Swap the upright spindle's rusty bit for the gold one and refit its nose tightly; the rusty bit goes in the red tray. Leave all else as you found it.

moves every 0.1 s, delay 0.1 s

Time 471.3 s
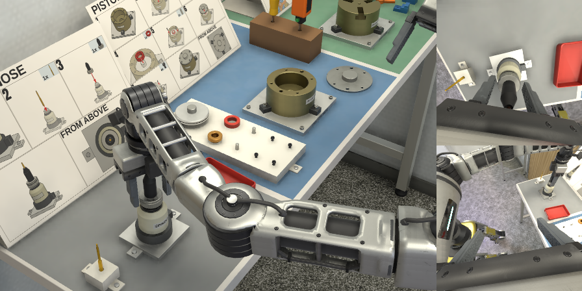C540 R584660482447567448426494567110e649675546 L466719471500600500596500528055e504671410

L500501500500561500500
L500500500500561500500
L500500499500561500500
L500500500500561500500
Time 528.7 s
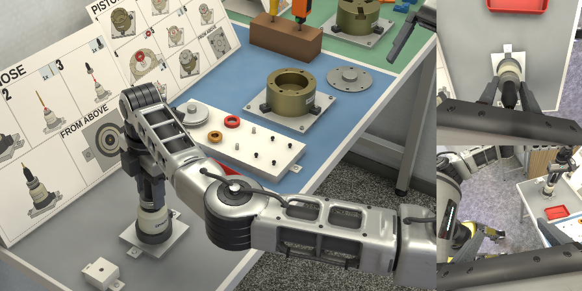C540 R584660482447567448426494567110e649675546 L466720471500600499543499410042e504667410

L500500500501561500500
L500500500501561500500
L500500500500561500500
L500500500500557500500
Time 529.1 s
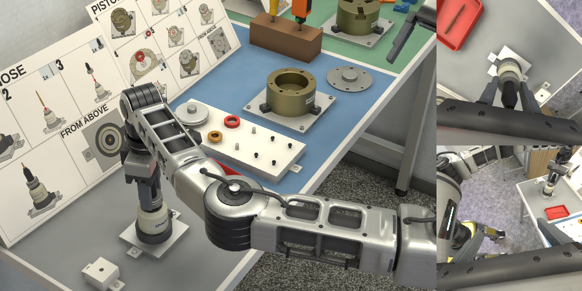C540 R584660483447567448426494567110e649675546 L466720471500600499467499406042e504667410

L500500500501537500500
hold
hold
hold
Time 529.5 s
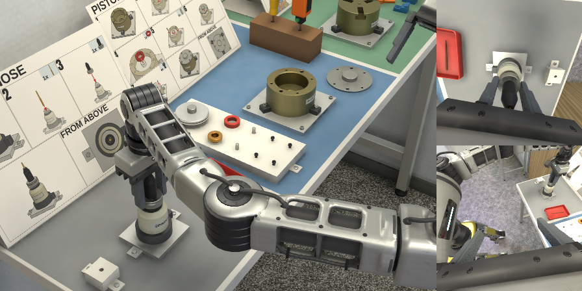C540 R584660483447567448426494567110e649675546 L466720471500600500430499428042e504667409

L500500500500476500513
L500500500500451500500
L500500500501440500500
L500500500501439500500
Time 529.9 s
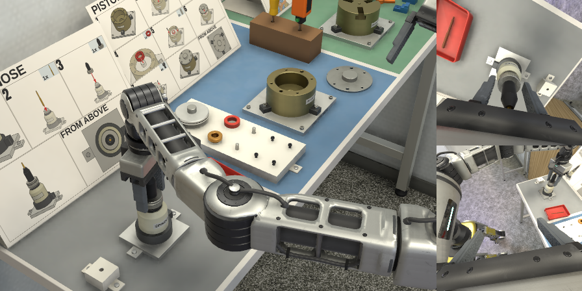C540 R584660483447567448426494567110e649675546 L466720471500600500479500402055e504668409

L500500500500439500500
L500500501500439500500e500497501
L500500501500439500500
L500499500500439500500
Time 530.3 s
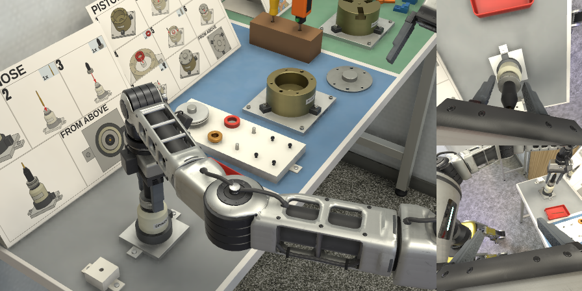C540 R584660483447567448426494567110e649675546 L466720471500600500564500423055e504667410

L500499500501440500500
L500500500501440500500
L500500499500439500500
L500500500500439500500
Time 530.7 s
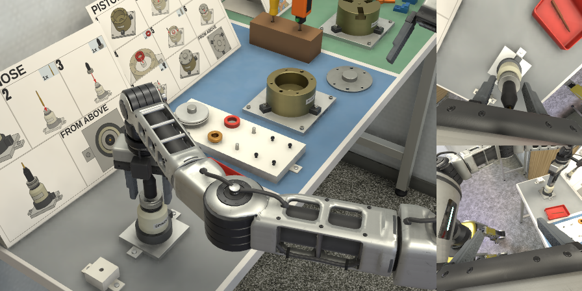C540 R584660482447567448426494567110e649675546 L466720471500600500600500501055e504667409

L500500500500439500500
L500500500500439500500
L500500500500440500500
L500500500500440500500
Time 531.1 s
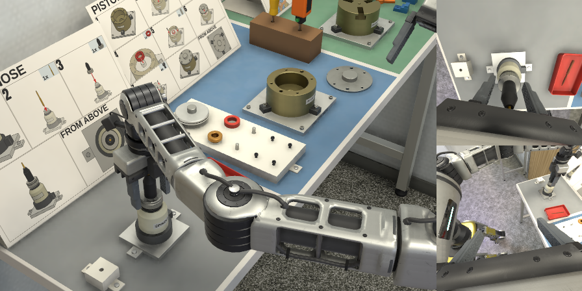C540 R584660482447567448426494567110e649675546 L466720471500600500562500578055e504668409

L500500500500439500500
L500500500500439500500
L500500500500440500500
L501500500500440500500
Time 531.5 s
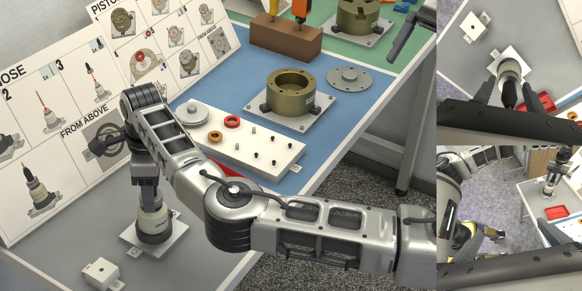C540 R584660482447567448426494567110e649675546 L466720471500600500478500598055e504668409

L500500500500439500500
L500500500500439500500
L500500500500439500500
L500500500500447500475
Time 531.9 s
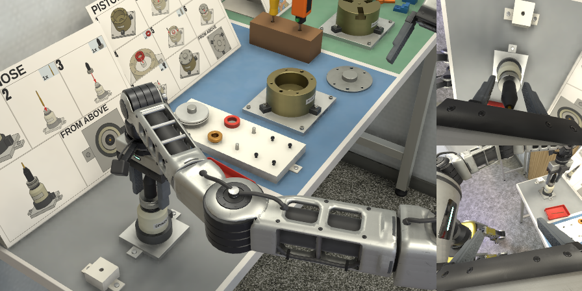C540 R584660482448567448426494567110e649675546 L466720471500600500410500544055e504668409

L500500500500488500500
L500500500500531500500
L500500500500553500500
L500500500500557500500
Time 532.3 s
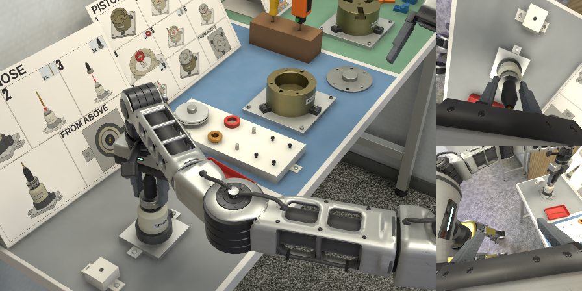C540 R584660482447567448426494567110e649675546 L466720471500600500422500562042e504668409

L500500500500557500500
L500500500500557500500
L500500500500558500500
L500500500500558500500
